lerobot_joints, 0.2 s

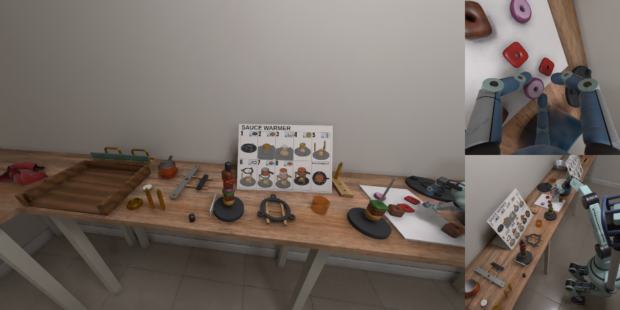R joints 58 33 62 50 57 -12, 512 -513 70, 65 -7 -76, 32 -88 36, 38, tips 0 -29 147, 21 12 145, -24 14 146. Torso joints 67. Base. Camera 100 210 478, 88 0 -47, 0 -100 0
{"j1.pos": 57.6, "j2.pos": 33.4, "j3.pos": 62.2, "j4.pos": 49.9, "j5.pos": 56.7, "j6.pos": -11.7, "grip.pos": 27, "thumb_x.pos": 0.0, "thumb_y.pos": -28.5, "thumb_z.pos": 146.7, "index_x.pos": 21.4, "index_y.pos": 12.0, "index_z.pos": 145.2, "middle_x.pos": -24.1, "middle_y.pos": 14.3, "middle_z.pos": 146.2, "t1.pos": 66.5, "forward.pos": 0.0, "left.pos": 0.0, "turn_left.pos": 0.0}

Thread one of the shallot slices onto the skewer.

{"j1.pos": 58.2, "j2.pos": 31.0, "j3.pos": 59.8, "j4.pos": 47.9, "j5.pos": 60.3, "j6.pos": -7.9, "grip.pos": 16, "thumb_x.pos": 0.0, "thumb_y.pos": -26.4, "thumb_z.pos": 145.3, "index_x.pos": 21.9, "index_y.pos": 12.4, "index_z.pos": 145.2, "middle_x.pos": -21.7, "middle_y.pos": 11.0, "middle_z.pos": 145.2, "t1.pos": 66.6, "forward.pos": 0.0, "left.pos": 0.1, "turn_left.pos": 0.0}
